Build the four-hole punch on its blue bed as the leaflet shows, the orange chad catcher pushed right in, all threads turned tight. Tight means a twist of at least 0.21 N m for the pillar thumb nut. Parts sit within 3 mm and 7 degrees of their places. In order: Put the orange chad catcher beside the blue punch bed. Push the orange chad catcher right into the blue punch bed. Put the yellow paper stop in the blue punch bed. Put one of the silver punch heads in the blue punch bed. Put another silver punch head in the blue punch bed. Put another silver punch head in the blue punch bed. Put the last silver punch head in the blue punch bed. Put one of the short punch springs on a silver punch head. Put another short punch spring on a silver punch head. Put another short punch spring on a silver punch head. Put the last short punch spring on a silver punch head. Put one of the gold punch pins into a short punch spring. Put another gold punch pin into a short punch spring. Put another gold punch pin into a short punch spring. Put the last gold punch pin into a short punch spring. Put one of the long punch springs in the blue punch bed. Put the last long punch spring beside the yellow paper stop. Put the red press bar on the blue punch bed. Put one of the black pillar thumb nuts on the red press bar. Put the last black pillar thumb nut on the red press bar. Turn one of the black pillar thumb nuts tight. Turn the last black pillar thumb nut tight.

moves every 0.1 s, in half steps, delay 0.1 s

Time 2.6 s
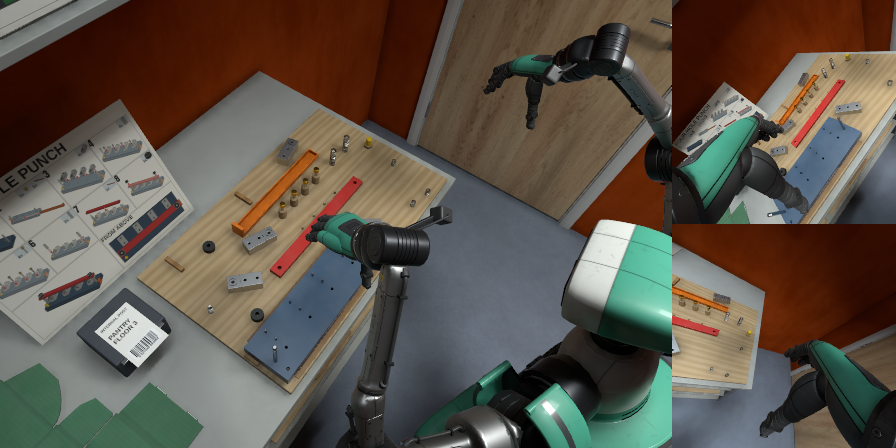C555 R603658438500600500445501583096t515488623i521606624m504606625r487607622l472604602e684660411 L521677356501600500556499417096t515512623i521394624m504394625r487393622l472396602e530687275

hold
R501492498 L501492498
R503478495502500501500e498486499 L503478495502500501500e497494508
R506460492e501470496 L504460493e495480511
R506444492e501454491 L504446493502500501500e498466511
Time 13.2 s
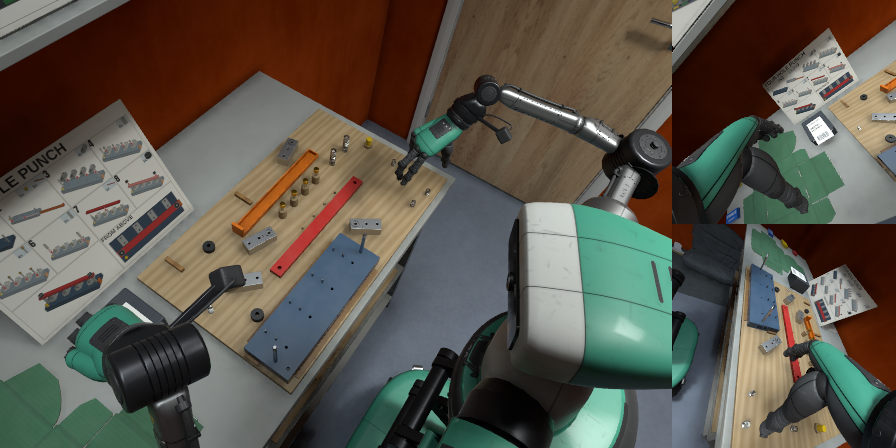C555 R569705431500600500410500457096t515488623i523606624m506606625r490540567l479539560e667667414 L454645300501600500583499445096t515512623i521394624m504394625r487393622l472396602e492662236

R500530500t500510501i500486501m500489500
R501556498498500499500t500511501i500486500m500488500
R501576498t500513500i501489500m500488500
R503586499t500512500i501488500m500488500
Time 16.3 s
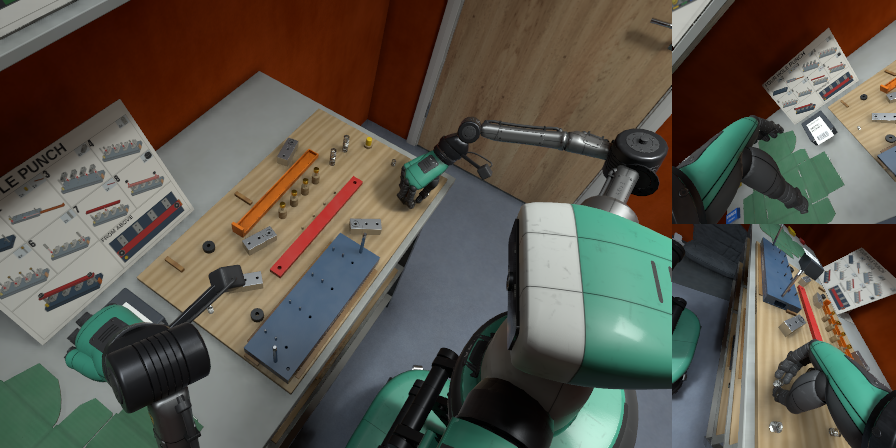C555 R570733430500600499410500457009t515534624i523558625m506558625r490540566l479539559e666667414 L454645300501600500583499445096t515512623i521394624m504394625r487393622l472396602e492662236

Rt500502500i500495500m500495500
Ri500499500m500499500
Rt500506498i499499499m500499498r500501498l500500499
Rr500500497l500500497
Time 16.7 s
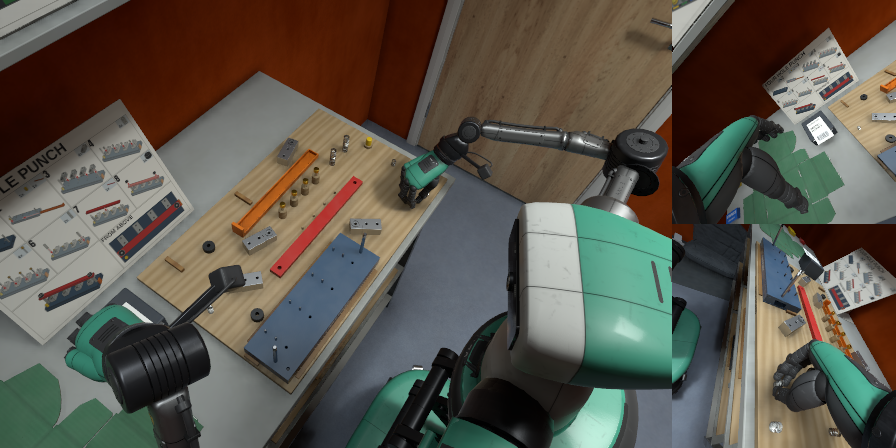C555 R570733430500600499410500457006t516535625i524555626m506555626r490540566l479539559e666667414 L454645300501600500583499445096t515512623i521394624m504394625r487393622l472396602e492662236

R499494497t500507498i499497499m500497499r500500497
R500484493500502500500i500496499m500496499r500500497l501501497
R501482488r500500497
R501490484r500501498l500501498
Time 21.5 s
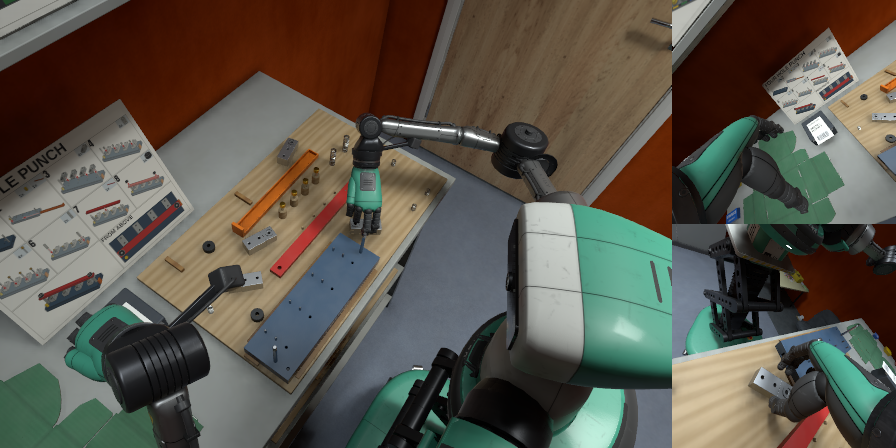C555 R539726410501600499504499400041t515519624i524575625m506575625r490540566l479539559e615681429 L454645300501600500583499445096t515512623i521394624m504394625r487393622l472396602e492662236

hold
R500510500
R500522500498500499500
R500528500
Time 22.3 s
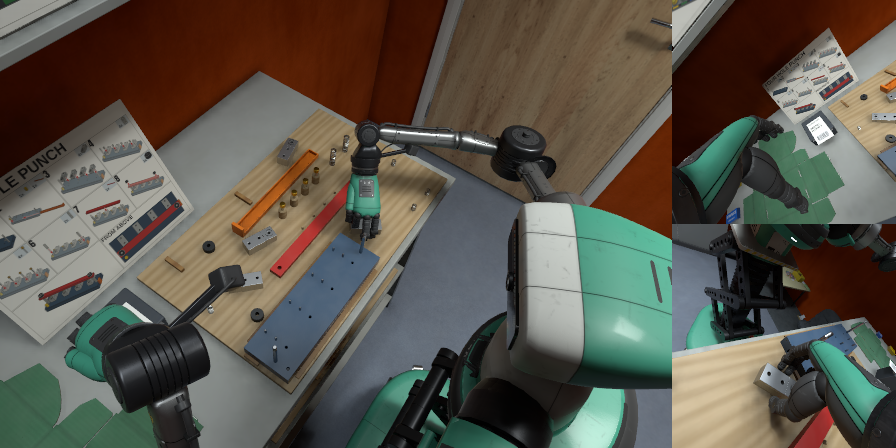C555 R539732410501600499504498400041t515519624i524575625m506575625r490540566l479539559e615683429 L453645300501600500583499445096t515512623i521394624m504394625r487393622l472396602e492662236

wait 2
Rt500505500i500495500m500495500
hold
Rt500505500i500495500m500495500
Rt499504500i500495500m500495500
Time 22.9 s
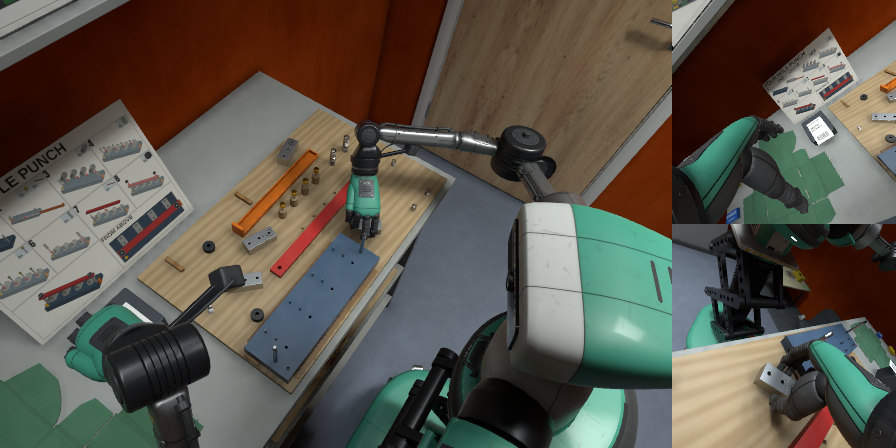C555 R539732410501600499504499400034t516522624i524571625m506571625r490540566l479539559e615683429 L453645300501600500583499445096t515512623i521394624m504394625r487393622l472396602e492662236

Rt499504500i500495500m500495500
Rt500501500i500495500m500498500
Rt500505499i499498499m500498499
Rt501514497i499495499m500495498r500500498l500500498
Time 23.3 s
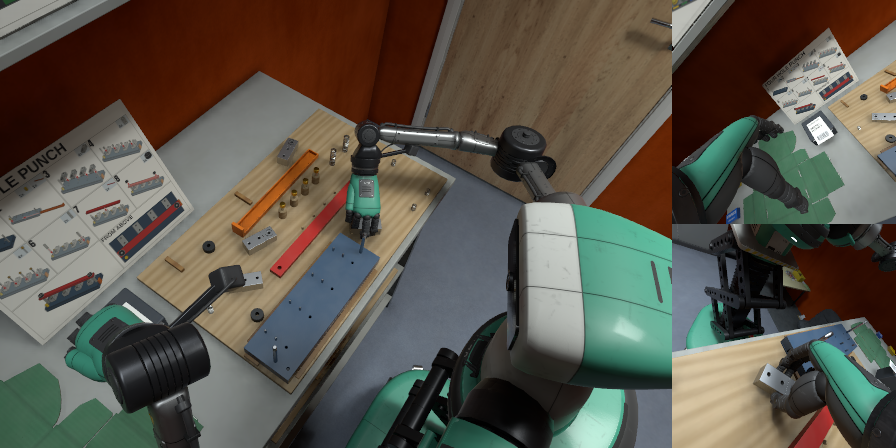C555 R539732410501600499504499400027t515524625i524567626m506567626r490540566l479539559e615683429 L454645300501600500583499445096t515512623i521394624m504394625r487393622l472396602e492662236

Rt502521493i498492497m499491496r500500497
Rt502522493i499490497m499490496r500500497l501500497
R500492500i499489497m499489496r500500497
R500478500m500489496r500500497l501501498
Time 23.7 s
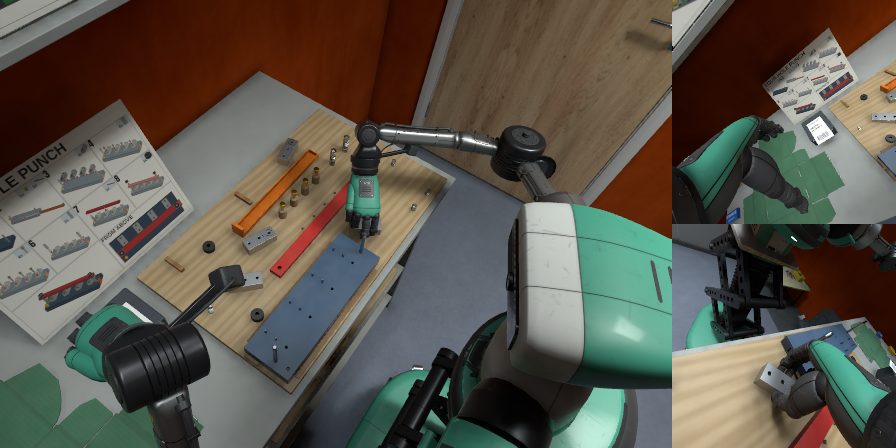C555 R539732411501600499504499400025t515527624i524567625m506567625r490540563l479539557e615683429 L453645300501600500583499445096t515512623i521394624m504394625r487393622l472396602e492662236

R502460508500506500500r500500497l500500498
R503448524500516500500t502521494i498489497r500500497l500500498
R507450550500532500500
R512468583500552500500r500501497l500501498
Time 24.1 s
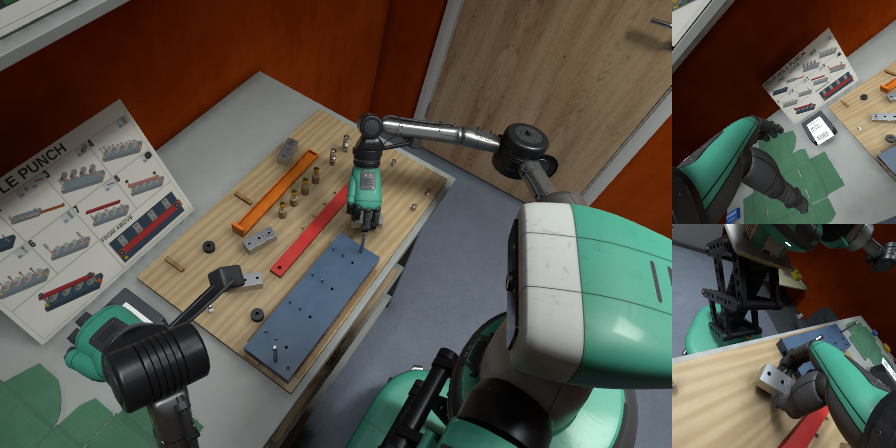C555 R539726412501600499500499400025t515527624i524566625m506566625r490540560l479540554e616681429 L453645300501600500583499445096t515512623i521394624m504394625r487393622l472396602e492662236

R516488605500566500500e557484502
R517500615500574500500e555484501
R516502617500574500500r500501499l500501498
R514502615500574500500
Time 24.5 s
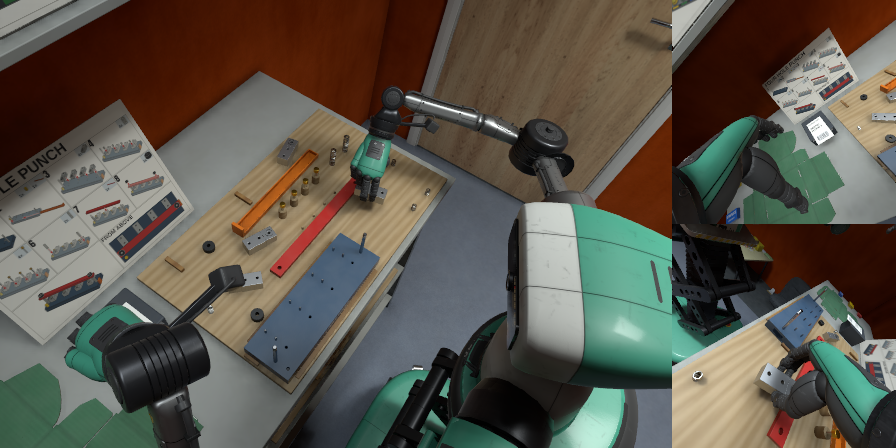C555 R542722431501600498459499409025t515527624i523566625m506566625r490541557l478541552e626678429 L454645300501600500583499444096t515512623i521394624m504394625r487393622l472396602e492662236

R515508607502568501500
R514522594502560501500r499501499
R510532567503544499500
R504534534503524499500
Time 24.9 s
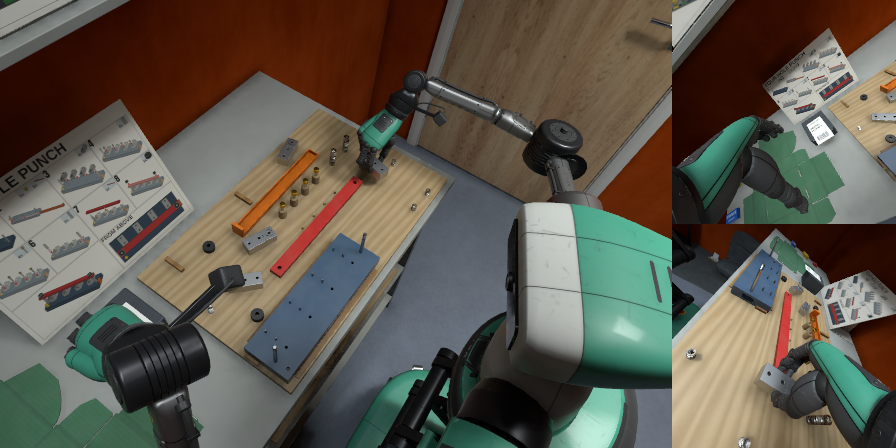C555 R545725455500600498419499441025t515527624i523566625m506566625r490542556l478542551e633678429 L454645300501600500583499445096t515512623i521394624m504394625r487393622l472396602e492662237

R501526510
hold
R500502500500500500500
R499498497
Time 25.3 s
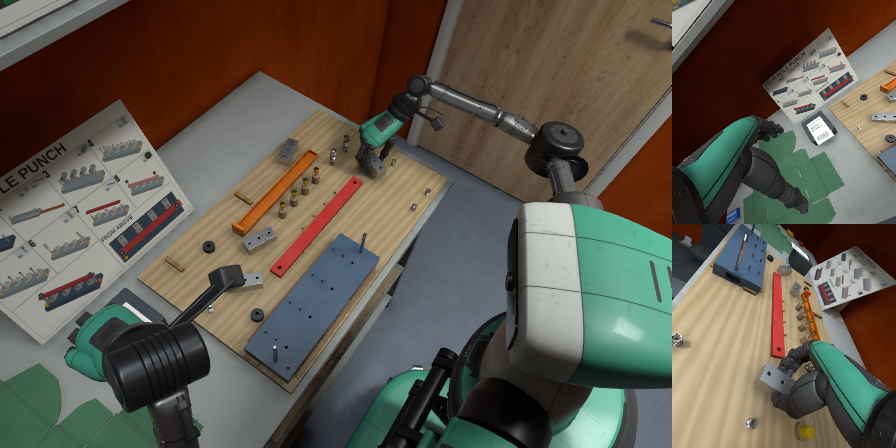C555 R546730458500600499415500447025t515527624i523566625m506566625r490542556l478542551e633679428 L453645300501600500583499445096t515512623i521394624m504394625r487393622l472396602e492662237

hold
hold
R500504500
R500510500
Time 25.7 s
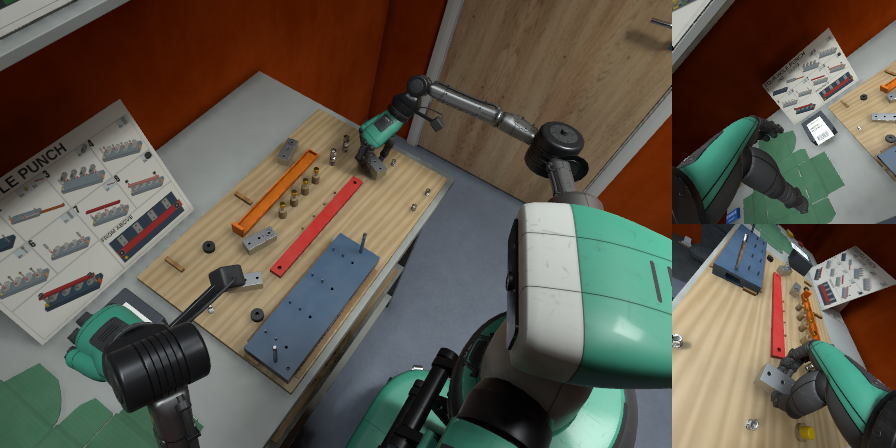C555 R545730458500600499415499447025t515527624i523566625m506566625r490542556l478542551e633679428 L454645300501600500583499445096t515512623i521394624m504394625r487393622l472396602e492662237

R500512500497500501500
R500510500
hold
hold
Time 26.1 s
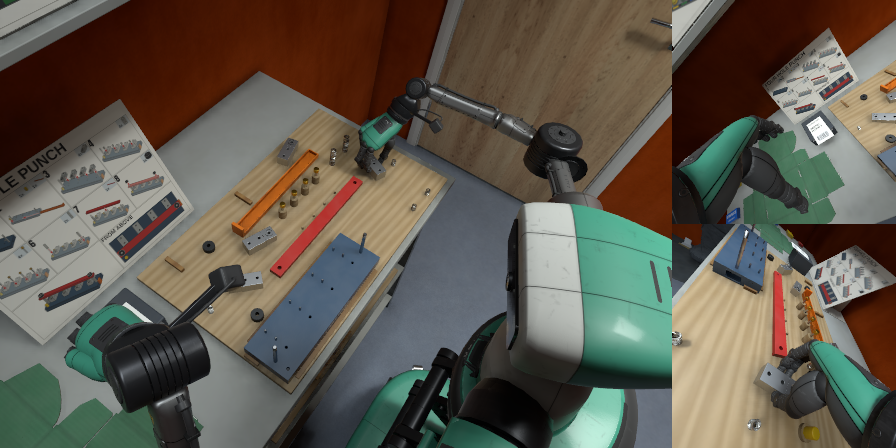C555 R545732458500600498415499447025t515527624i523566625m506566625r490542556l478542551e633679428 L454645300501600500583499445096t515512623i521394624m504394625r487393622l472396602e492662237

hold
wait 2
R500500500t500511498i500494499m500495499
Rt501500500i500499500m500499500
Rt500499500i500501500m500501500
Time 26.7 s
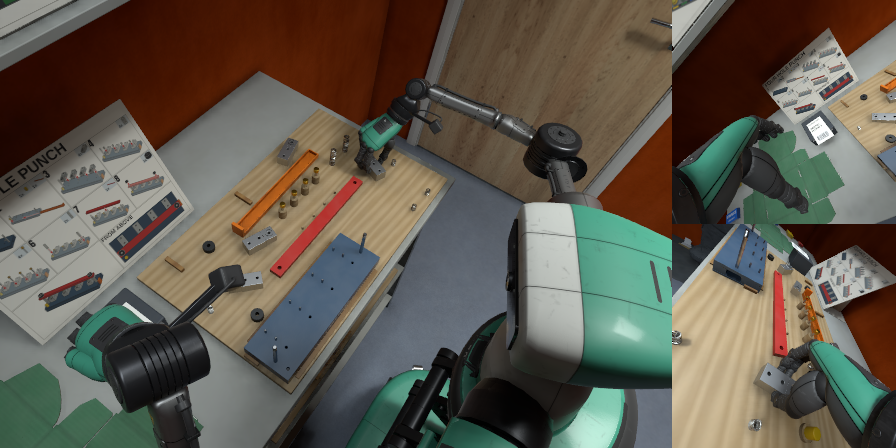C555 R545732458500600498415499447026t515526624i524566626m507567625r490542556l478542551e633680428 L454645300501600500583499445096t515512623i521394624m504394625r487393622l472396602e492662237

Rt500499500i499502500m500502500
Rt500499500i500502500m500502500
Rt500498500i500503500m500503500
Rt500493500i500507500m500507500r500500503l500499503
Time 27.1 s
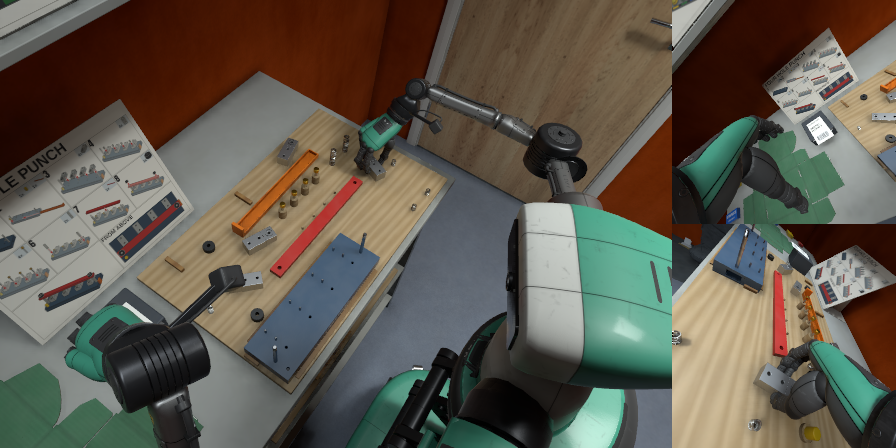C555 R545732458500600498415499447031t515524625i524569626m507569626r490542556l478542551e633680428 L454645300501600500583499445096t515512623i521394624m504394625r487393622l472396602e492662237

Rt500494500r500499503
Rr500498507l501498506
Rl501500504
Rr500500504l500500503
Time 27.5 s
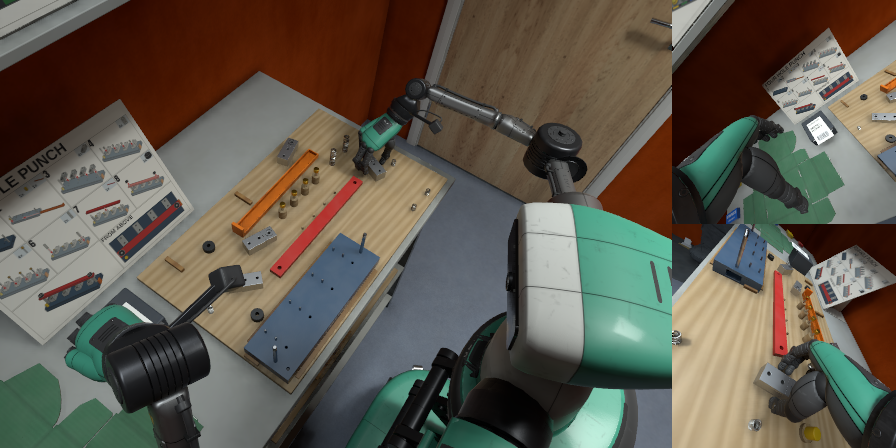C555 R545732458500600498415499447042t515518625i523575626m507575626r490540562l478540556e633680428 L454645300501600500583499445096t515512623i521394624m504394625r487393622l472396602e492662237

Rr500500502l500500502
R500492500r500500502
R500478500
R497454498r500500501l501500501
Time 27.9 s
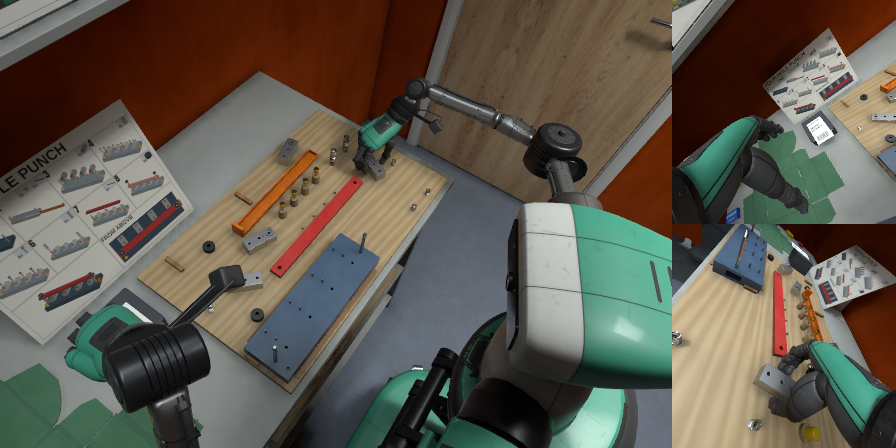C555 R545731458500600498415499447043t515518625i523575626m507576626r490540565l478540558e633680428 L454645300501600500583499445096t515512623i521394624m504394625r487393622l472396602e492662237

R492430494500504500500e498476503
R467426485500518500500
R434440470500536500500l500499501
R402464456500550500500
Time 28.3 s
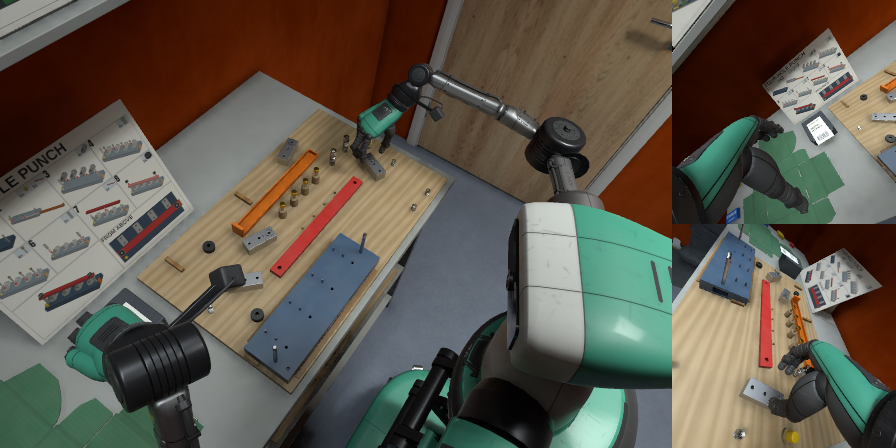C555 R539718455500600498409499458043t515518625i523575626m507576626r490540566l479539559e631675429 L454645300501600500583499445096t515512623i521394624m504394625r487393622l472396602e492662236

R385482449501558498500
R377492446503562499500
R374494444502564501500
R375496443502566501500
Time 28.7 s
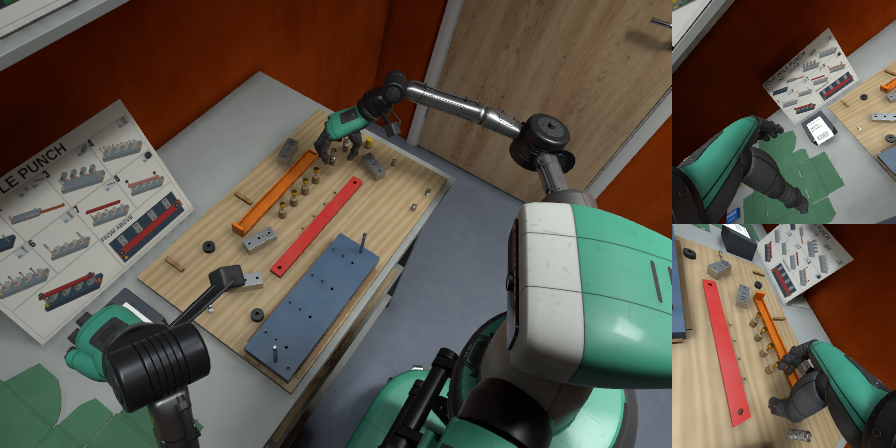C555 R518715446500600499400500492043t515518625i523575626m507576626r490540566l478539560e624675430 L453645300501600500583499445096t515512623i521394624m504394625r487393622l472396602e492662236

R376496444502566501500e397484489
R377500446502564501500e386482479
R380510449503560499500
R404536457503550499500
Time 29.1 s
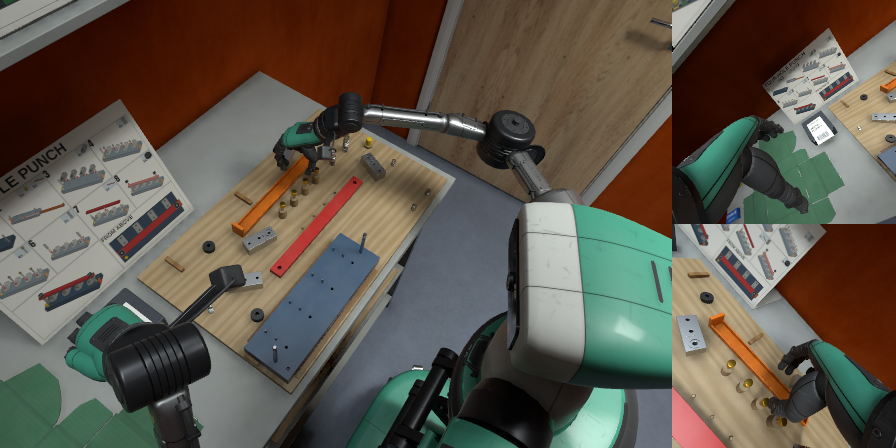C555 R493715436500600499407500536043t515518625i523575626m507576626r490540566l478539560e604673428 L454645300501600500583499445096t515512623i521394624m504394625r487393622l472396602e492662236

R439562473503532502500
R473574489502516501500
R494562498
R500536500
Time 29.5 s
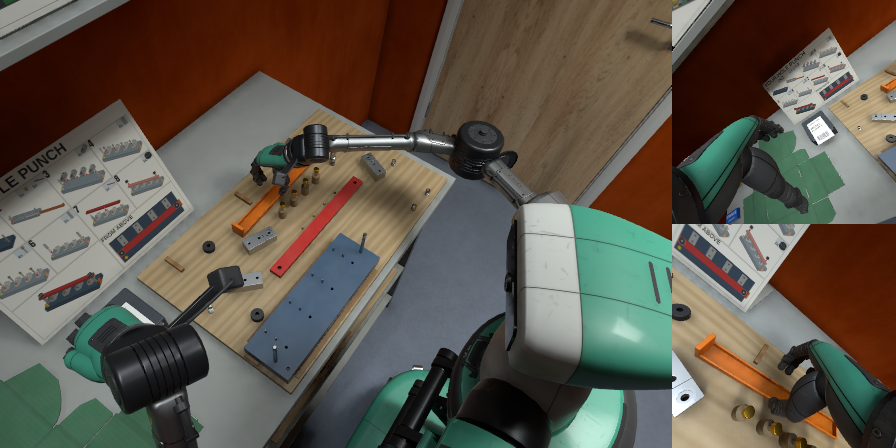C555 R482728431500600500416500554043t515518625i523575626m507576626r490540566l478539560e588677422 L454645300501600500583499445096t515512623i521394624m504394625r487393622l472396602e492662237

hold
hold
hold
hold
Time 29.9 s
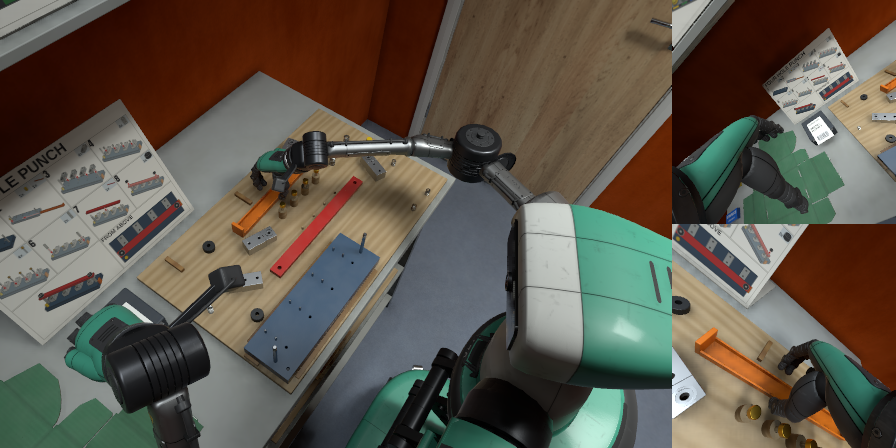C555 R482730431500600500416500554043t515518625i523575626m507576626r490540566l478539560e588678422 L453645300501600500583499445096t515512623i521394624m504394625r487393622l472396602e492662237

R503508502
R505518503502502501500
R503522502
R502520501
R500512500
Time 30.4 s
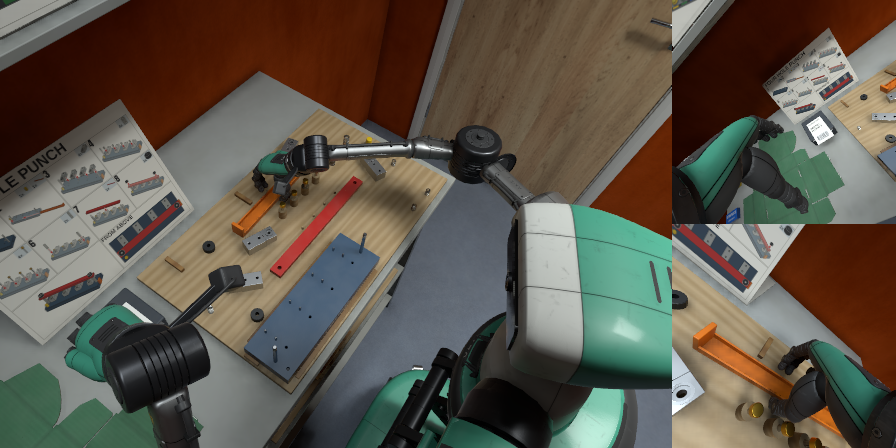C555 R482732432500600501416499555043t515518625i523575626m507576626r490540566l478539560e589679422 L453645300501600500583499445096t515512623i521394624m504394625r487393622l472396602e492662237

hold
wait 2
Rt500505500i500494500m500494500
hold
Rt500505500i500494500m500494500
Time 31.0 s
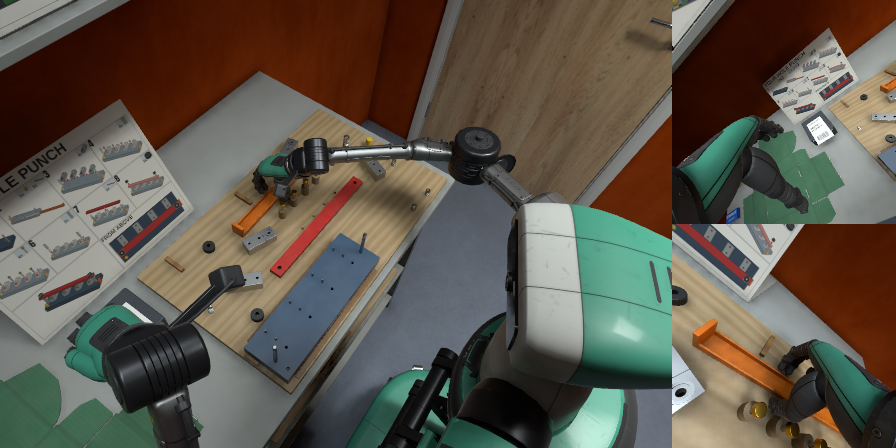C555 R482734432500600501416499555037t515520625i523572626m507572626r490540566l478539560e588680422 L454645300501600500583499445096t515512623i521394624m504394625r487393622l472396602e492662237

Rt500505500i500494500m500494500
Rt500505500i500494500m500494500
Rt500501500i500498500m500499500
Rt500506499i500498499m500498499l501500499
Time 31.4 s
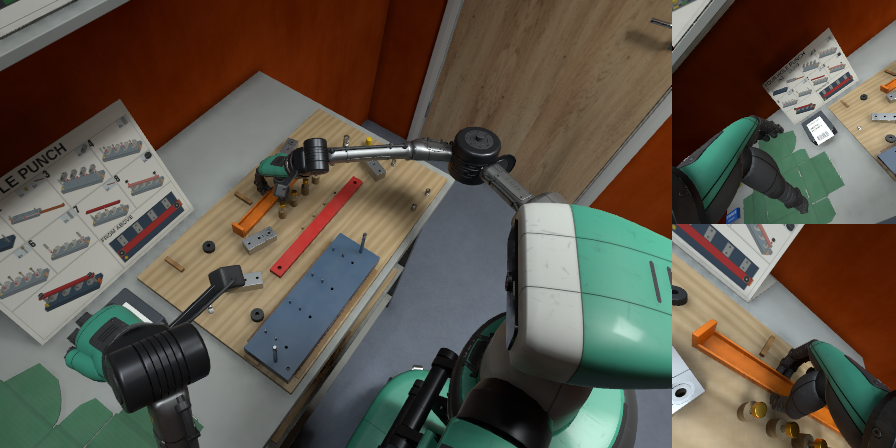C555 R482734432500600501416499555029t515523625i524567626m507567626r490540566l478539560e588680422 L453645300501600500583499445096t515512623i521394624m504394625r487393622l472396602e492662237

Rt501511498i500496499m499496498r500500497l501500497
R500492500t501510498i499496499
R500478500t501511498i499494499m500494498r500500497l501500497e499484502
R500452500r500500497l501501497
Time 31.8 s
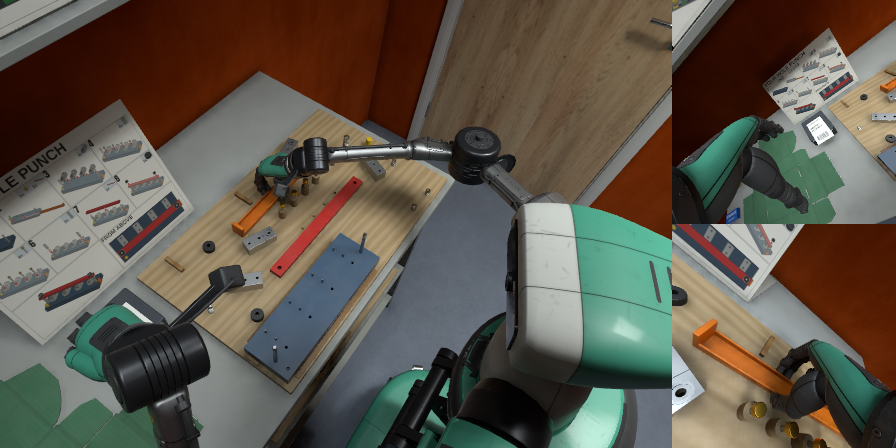C555 R482732432500600501416499555028t515524625i523567626m506567626r490540563l479539557e588679422 L453645300501600500583499445096t515512623i521394624m504394625r487393622l472396602e492662237

R501424498
R503398499500498500500r500500497l500500498
R506380499500494500500r500501497l500500498
R519388501497476501500e522458510
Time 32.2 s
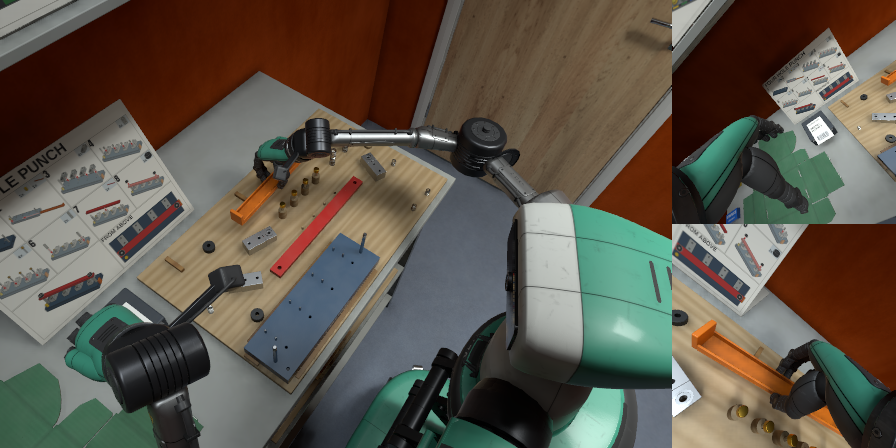C555 R483717432500600501416499554028t515524625i524566626m507567626r490540560l479539554e589674422 L453645300501600500583499445096t515512623i521394624m504394625r487393622l472396602e492662237

R538420501494452501500
R553456507492434502500r500501498l500501499
R558484507492426502500
R558496507492424502500
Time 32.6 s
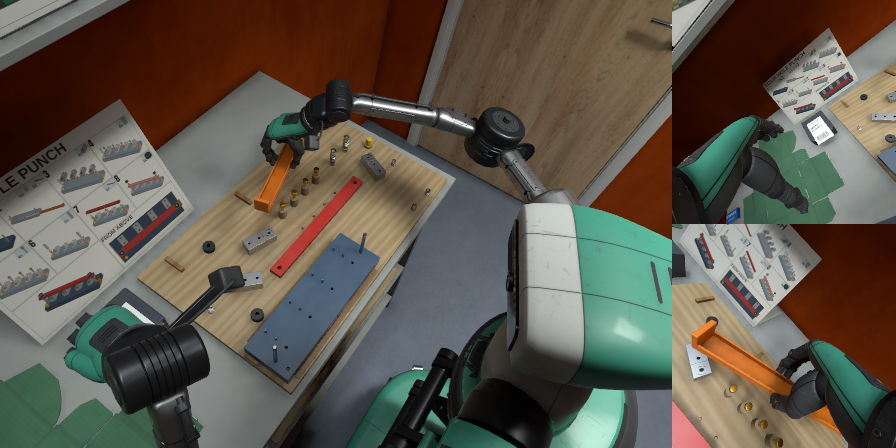C555 R490703432499600497403500523028t515524625i524566626m507567626r490541557l478540552e596669426 L454645300501600500583499444096t515512623i521394624m504394625r487393622l472396602e492662237

R557502505491424499500r500501499l500501499
R557504505491424499500
R558504503491424499500
R558506503491426496500e486502496
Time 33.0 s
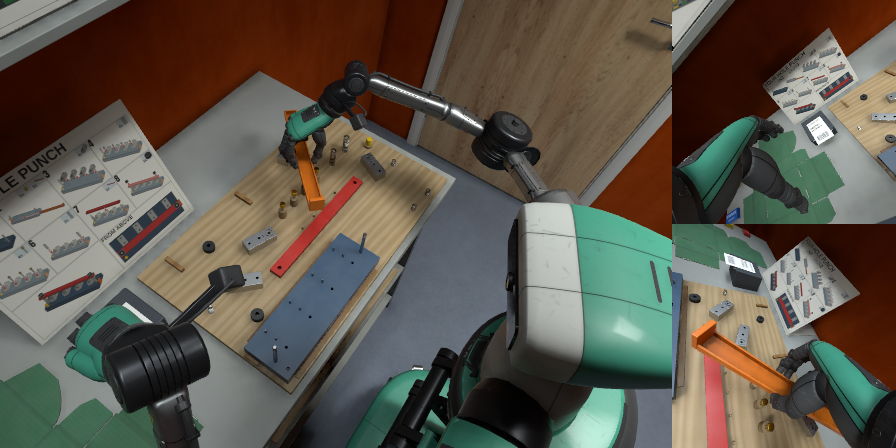C555 R503703432503600491406499465028t515524625i524566626m507567626r490542556l478541551e602674427 L453645300501600500583499445096t515512623i521394624m504394625r487393622l472396602e492662236

R555504503492426494500
R555504503493424493500
R557504502493424493500
R557504502496424492500
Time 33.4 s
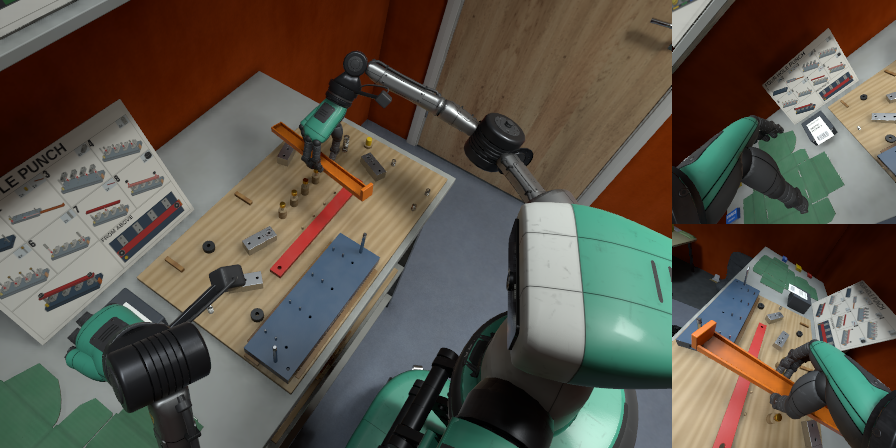C555 R515703433511599490436499423028t515524625i524566626m507567626r490542556l478541551e596673425 L453645300501600500583499445096t515512623i521394624m504394625r487393622l472396602e492662236

R557504502496424492500
R553504500497430491500
R544504498498442492500e476470489
R539504500500450493500e492444494
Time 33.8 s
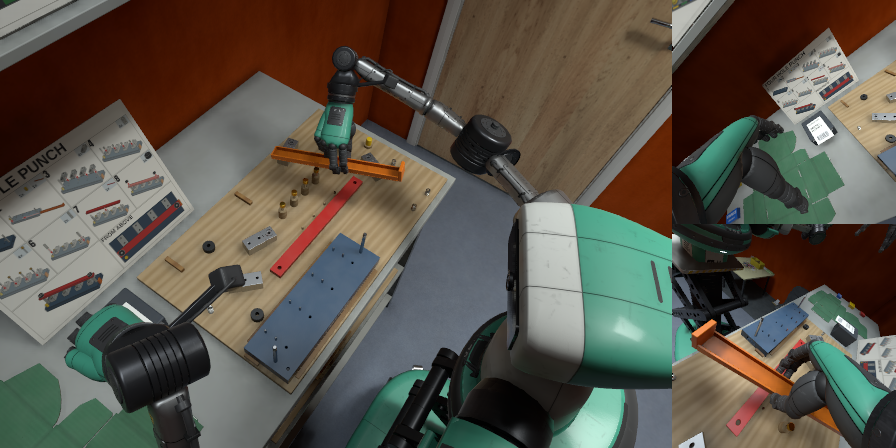C555 R524704433518598494474499403028t515524625i524566626m507567626r490542556l478541551e590672423 L453645300501600500583499445096t515512623i521394624m504394625r487393622l472396602e492662236

R538502501500452493500e494430491
R539502500500452493500e490426486
R539500500500452493500e491428482
R543502500502448494500e493430481
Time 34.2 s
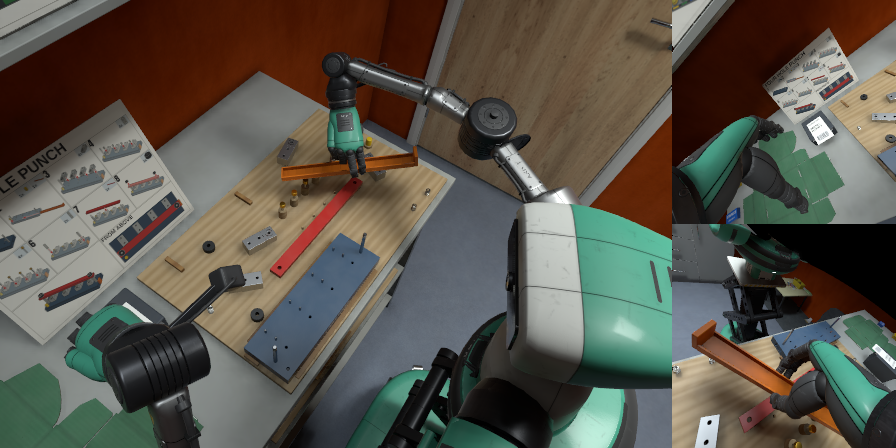C555 R532704433523597501507499400028t515524625i524566626m507566626r490542556l478541551e588660421 L453645300501600500583499445096t515512623i521394624m504394625r487393622l472396602e492662237

R552504501503438492500e497436479 Le502498497
R557502502503430492500e506442484
R562504501504428491500e525456495
R562504501504426491500
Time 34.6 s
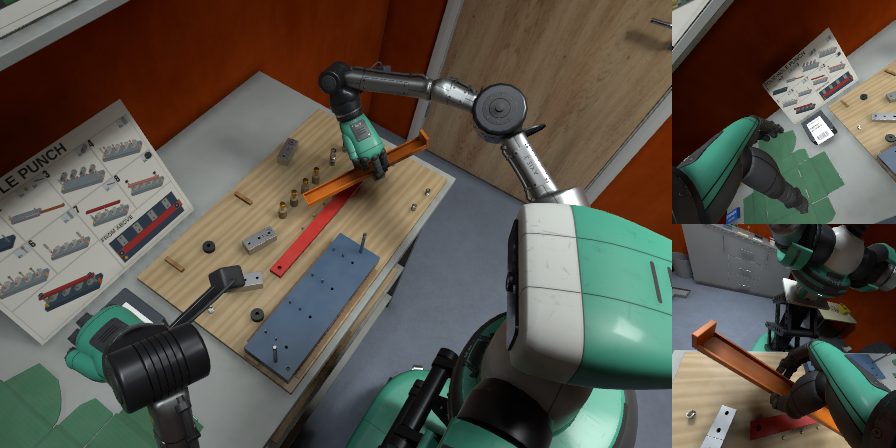C555 R544704434524596514554499416028t515524625i524566626m507566626r490542556l478541551e590644417 L453645300501600500583499445096t515512623i521394624m504394625r487393622l472396602e492662236

R562510501506426492500
R559520501506430494500
R550536500505438496500
R538548501505452496500
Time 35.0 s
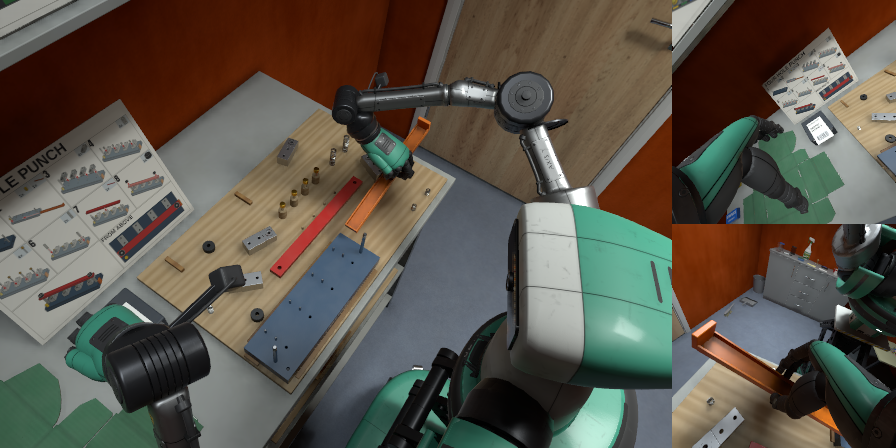C555 R554707434519595527585498447028t515524625i524566626m507566626r490542556l478541551e598641419 L454645300501600500583499444096t515512623i521394624m504394625r487393622l472396602e493662236

R519546501
R507532500501492498500
R500516500
hold
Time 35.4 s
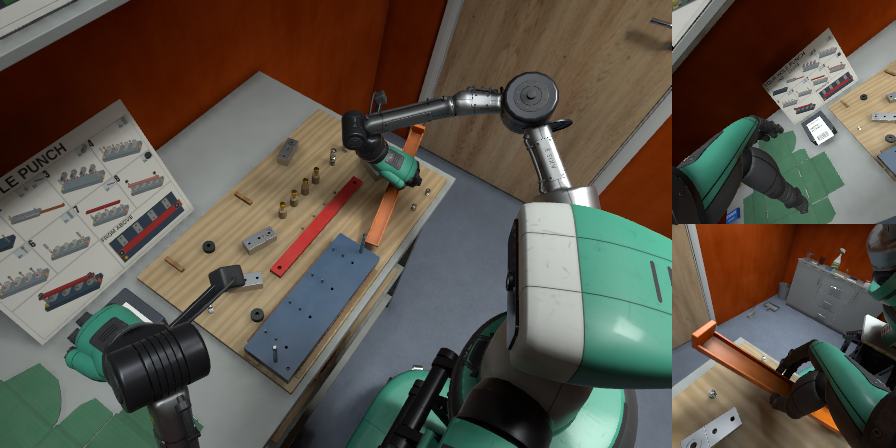C555 R558715435516594531592497461028t515524625i524566626m507566626r490542556l478541551e602642421 L453645300501600500583499445096t515512623i521394624m504394625r487393622l472396602e493662236

hold
hold
R497504493
R493510486m499496499r499501499
R491512482502500501500
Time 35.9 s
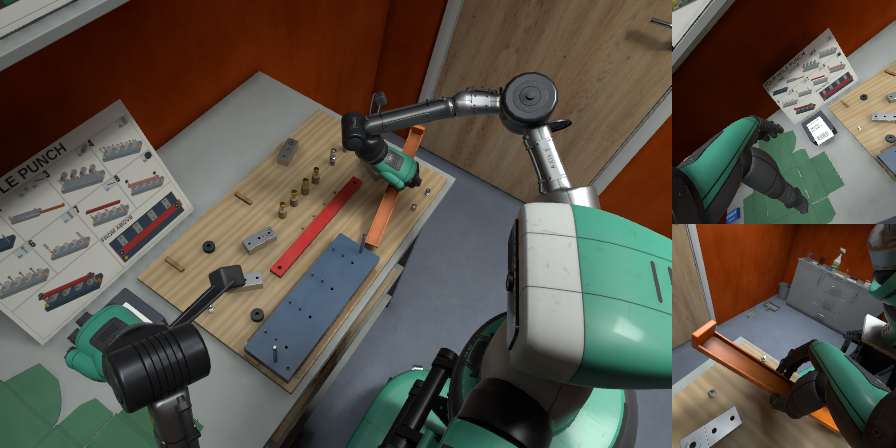C555 R557716434516594531592497461028t515524625i524566626m507567626r490542556l478541551e601643421 L454645300501600500583499445096t515512623i521394624m504394625r487393622l472396602e493662236

R490508486e487496494
R490502493
R488496499
R486494503
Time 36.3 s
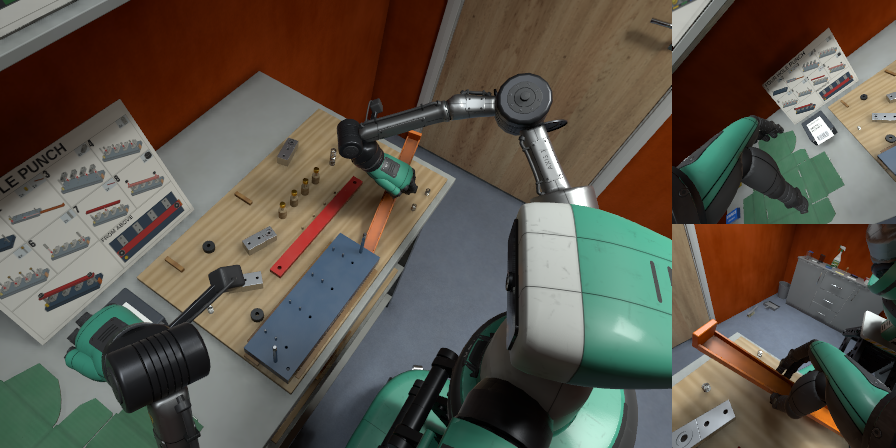C555 R555718432515594532592498461028t515524625i524566626m506567626r489543556l478542551e598643420 L453645300501600500583499445096t515512623i521394624m504394625r487393622l472396602e493662236

R485492504
R489494505
R492498504497502501500
R502508501493504503500
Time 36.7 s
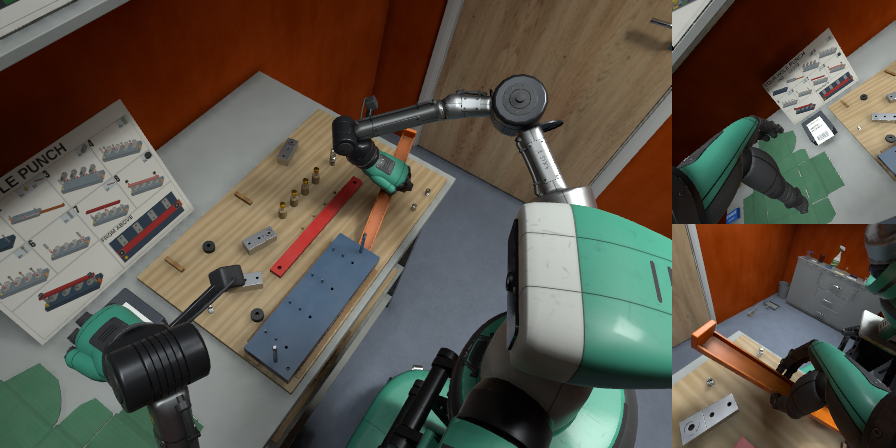C555 R553717433515594531592498461028t515524625i524566626m506567626r489543556l478542551e597643420 L453645300501600500583499445096t515512623i521394624m504394625r487393622l472396602e493662236

R508518498487508506500
R515528496482510509500
R517534492479512510500e534536525
R519536486479514510500
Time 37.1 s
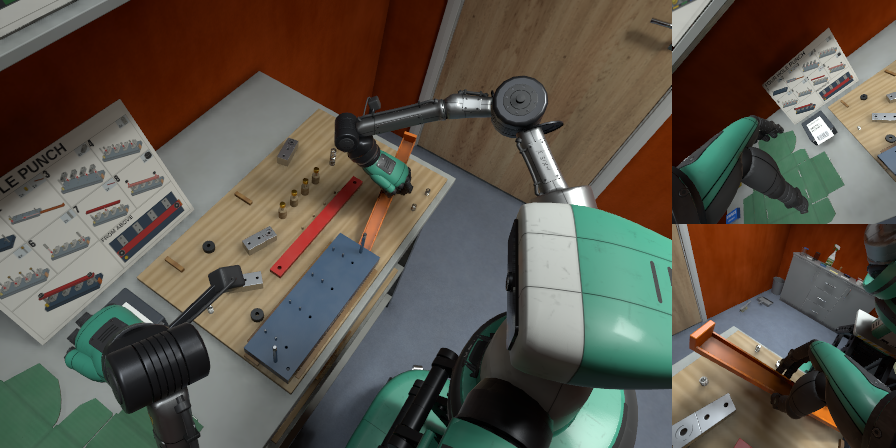C555 R554721432512597521590498456028t515524625i524566626m506567626r489543556l478542551e601647423 L454645300501600500583499444096t515512623i521394624m504394625r487393622l472396602e493662236

R518536483479514510500
R512534475481514511500
R508530470483512510500e532532517
R505520474487510508500e524530511
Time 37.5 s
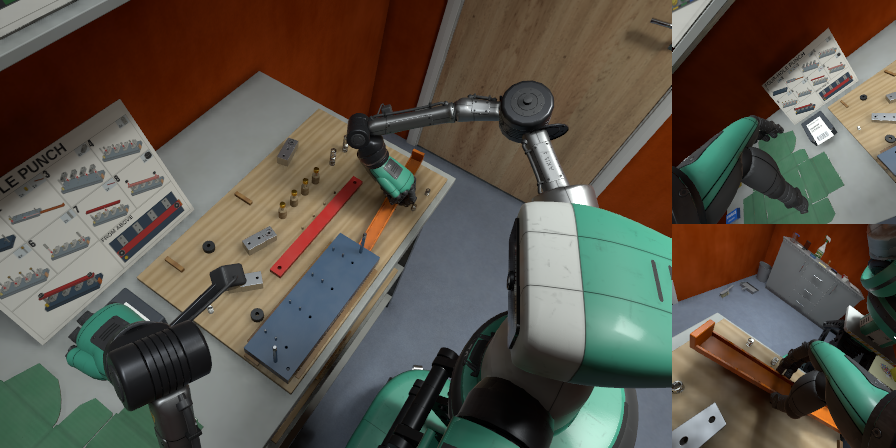C555 R557728429508599509586498449028t516524625i524567626m506567626r489543556l478542551e606652426 L454645300501600500583499444096t515512623i521394624m504394625r487393622l472396602e493662236

R506514484491508506500
R503504492
hold
hold
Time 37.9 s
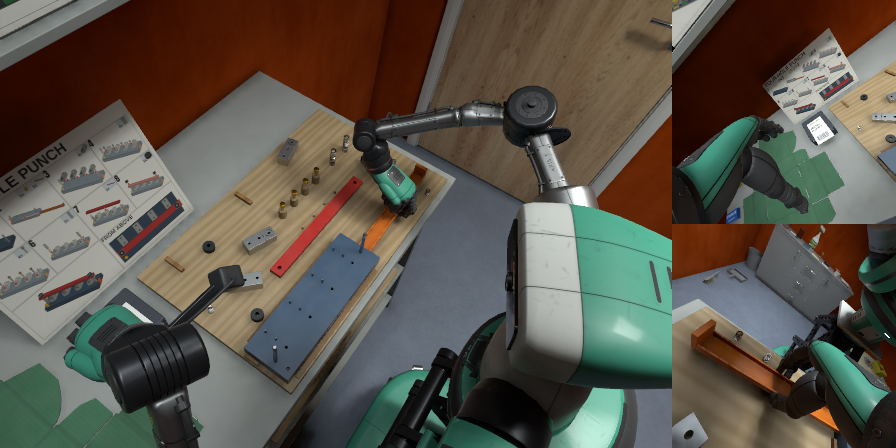C555 R558731425504600502583498444028t516524625i524567626m506567626r489543556l478542551e610656427 L453645300501600500583499445096t515512623i521394624m504394625r487393622l472396602e492662236

hold
R492500487
R483502474
R472502455499502502500
R466502443497502501500
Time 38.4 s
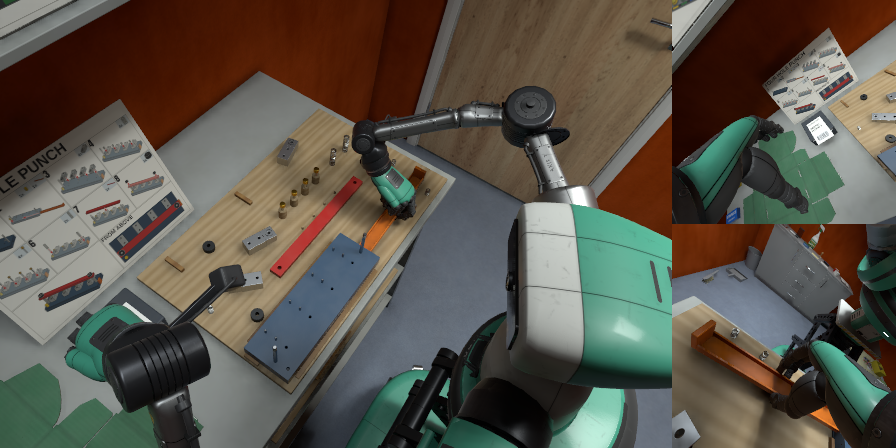C555 R556731422503600502583498444028t516524625i524567626m506567626r489543556l478542551e608656427 L454645300501600500583499445096t515512623i521394624m504394625r487393622l472396602e493662236

R461504436497502501500t499510497i499494498m500495498e457494488
R460504437
R469502450499502502500
R478502464
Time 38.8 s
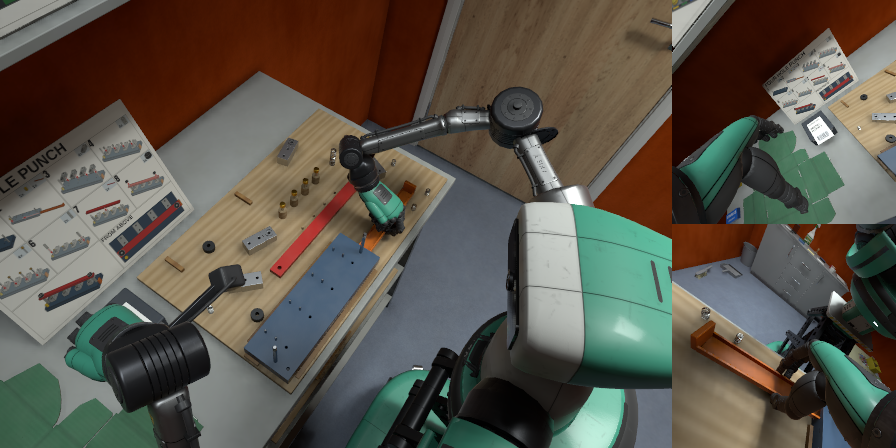C555 R549732411503600501582498443028t515524624i523566626m506567626r489543556l478542551e601655425 L453645300501600500583499445096t515512623i521394624m504394625r487393622l472396602e493662236

R491502482
hold
R501498498497500501500
R500498500
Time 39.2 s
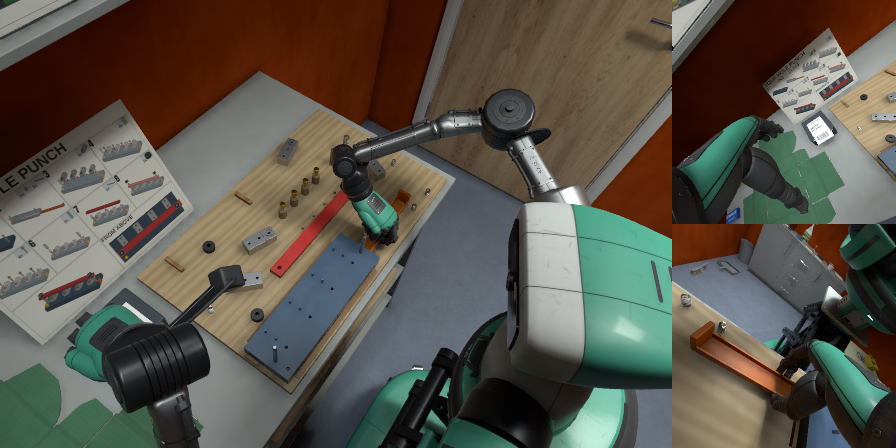C555 R546733406503600500582498443028t515523624i523566626m506566625r489543556l478542551e598656424 L453645300501600500583499445096t515512623i521394624m504394625r487393622l472396602e493662236

hold
hold
Rt500505499i500497499m500498499
Rt501500500i500500501m500499500
Rt500499500i500501500m500501500
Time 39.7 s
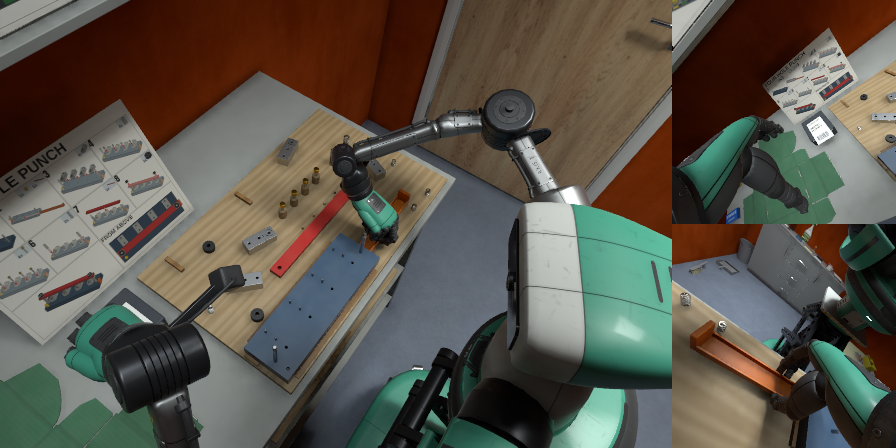C555 R545732406503600499582497443028t515523624i523566625m506567625r489543556l478542551e598656425 L453645300501600500583499445096t515512623i521394624m504394625r487393622l472396602e493662236

Rt500499500i500502500m500502500
Rt500498500i500502500m500503500
Rt500497500i500503500m500503500
Rt500493500i500509500m500509500r500499504l500499503
